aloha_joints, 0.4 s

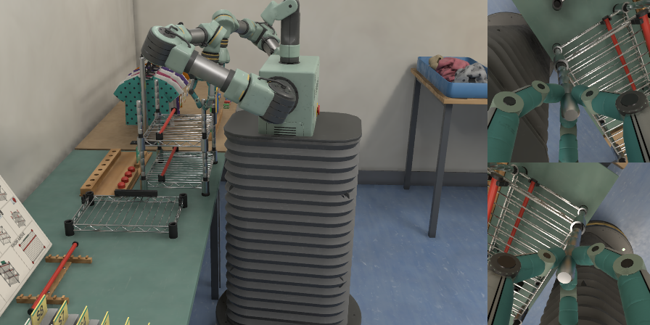R joints 119 68 -87 134 -112 123 19, 343 -300 328, 17 2 -99, -98 -12 -17, 9, tips 0 -13 145, 11 6 145, -11 6 145. L joints 117 14 -81 128 -103 111 86, 306 18 329, 14 3 -99, 98 12 15, 9, tips 0 12 144, 11 -7 145, -11 -6 145. Torso joints 275. Base. Camera -153 1901 850, 16 -92 -35, -99 -17 0
[2.042, 0.245, -1.412, 2.227, -1.794, 1.934, 1.496, 0.06, 0.000, 0.012, 0.144, 0.011, -0.007, 0.145, -0.011, -0.006, 0.145, 2.084, 1.187, -1.514, 2.337, -1.956, 2.147, 0.324, 0.06, 0.000, -0.013, 0.145, 0.011, 0.006, 0.145, -0.011, 0.006, 0.145, 0.275, 0.000, 0.000, 0.000]

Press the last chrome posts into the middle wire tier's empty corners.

[1.996, 0.236, -1.449, 2.257, -1.841, 1.904, 1.539, 0.27, 0.000, -0.020, 0.120, -0.027, 0.016, 0.105, 0.027, 0.015, 0.105, 2.021, 1.206, -1.528, 2.369, -1.986, 2.088, 0.359, 0.27, 0.000, 0.019, 0.121, -0.027, -0.016, 0.104, 0.027, -0.016, 0.105, 0.275, 0.000, 0.000, 0.000]
